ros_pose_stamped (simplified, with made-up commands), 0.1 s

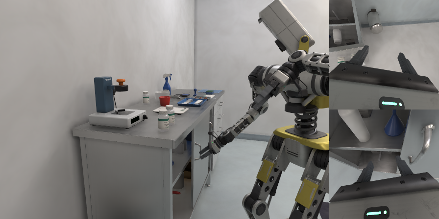R 255 -462 648, 69 -38 -61, -47 -88 2, 63. L 397 114 1099, 67 -21 -71, 64 65 41, 83. Camera 1023 721 1257, -39 -90 -21, -92 40 -2
right_pose: {position: {x: 0.2555, y: -0.4623, z: 0.6480}, orientation: {x: 0.872, y: -0.214, z: 0.425, w: 0.116}}
right_gripper: {position: 0.0635}
left_pose: {position: {x: 0.3966, y: 0.1137, z: 1.0993}, orientation: {x: 0.414, y: 0.826, z: 0.060, w: 0.378}}
left_gripper: {position: 0.0834}

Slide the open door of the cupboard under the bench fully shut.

right_pose: {position: {x: 0.2135, y: -0.4881, z: 0.6439}, orientation: {x: 0.882, y: -0.244, z: 0.386, w: 0.120}}
right_gripper: {position: 0.0620}
left_pose: {position: {x: 0.3966, y: 0.1136, z: 1.0994}, orientation: {x: 0.414, y: 0.826, z: 0.061, w: 0.378}}
